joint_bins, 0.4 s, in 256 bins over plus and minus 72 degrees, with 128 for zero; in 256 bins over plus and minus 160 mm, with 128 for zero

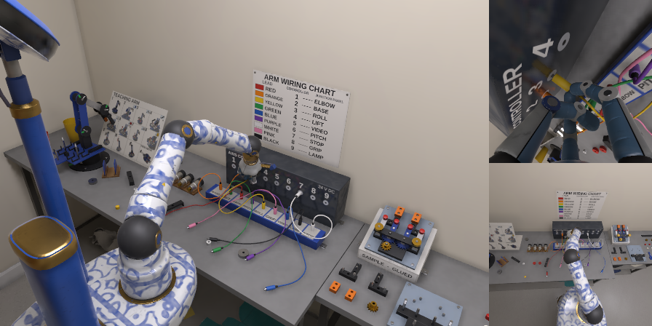R joints -29 60 -41 75 73 48 144, 718 137 919, 37 30 -88, -93 7 -37, 14, tips 0 28 102, 7 4 143, -8 3 143. Torso joints 576. Base. Camera -372 -681 1841, 67 52 -53, 62 -79 1

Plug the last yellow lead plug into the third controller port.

128 128 128 128 128 128 128 45 128 128 128 147 137 136 109 136 135 128 128 128 128
